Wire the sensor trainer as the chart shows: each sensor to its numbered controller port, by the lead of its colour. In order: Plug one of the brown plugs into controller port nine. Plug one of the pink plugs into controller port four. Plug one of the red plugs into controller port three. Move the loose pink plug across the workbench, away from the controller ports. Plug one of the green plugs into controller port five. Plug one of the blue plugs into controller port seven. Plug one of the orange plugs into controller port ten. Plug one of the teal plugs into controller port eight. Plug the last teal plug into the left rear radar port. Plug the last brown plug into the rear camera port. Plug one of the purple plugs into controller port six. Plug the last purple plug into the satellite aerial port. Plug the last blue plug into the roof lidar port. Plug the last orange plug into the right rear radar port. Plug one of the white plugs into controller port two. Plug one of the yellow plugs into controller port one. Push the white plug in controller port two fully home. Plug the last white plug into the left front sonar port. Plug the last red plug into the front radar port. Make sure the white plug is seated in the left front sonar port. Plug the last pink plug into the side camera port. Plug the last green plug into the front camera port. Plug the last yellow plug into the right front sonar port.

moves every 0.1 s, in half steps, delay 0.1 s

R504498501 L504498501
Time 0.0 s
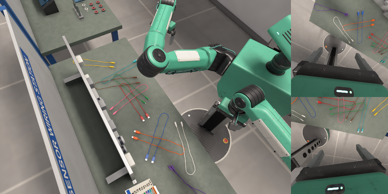C561 R528696458500600500423500564110e508639367 L586687324500600501422499562110e639646249

B500497498
B499490494
B498480488
B497470482
B497461476
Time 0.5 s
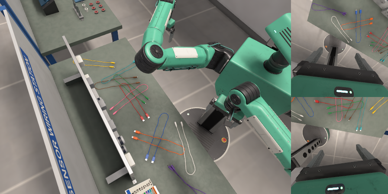C561 R525696469500600500426500567110e502639378 L577687334500600501425499566110e629646255

B496453471
B495447467
B494442465
B493439462
B493437461
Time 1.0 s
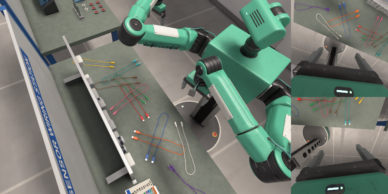C561 R516696504500600500434500575110e482639419 L552687363500600501433499574110e592646281

B493436461
B493437461
B494440463
B495445466
B495451469
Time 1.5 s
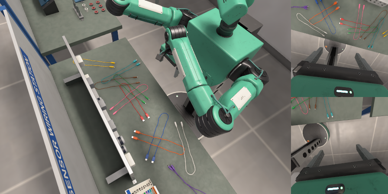C561 R512697551500600500446500584110e466639467 L525687406501600501445500584110e555646315

B496458474
R505496496 B497466480
B498476485
B499486491
hold
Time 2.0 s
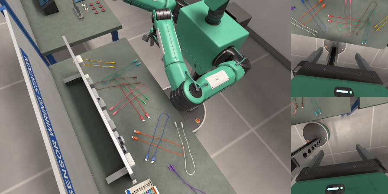C561 R512697569500600499452501587110e461639491 L517687423501600501450500587110e539646333

hold
hold
hold
hold
hold
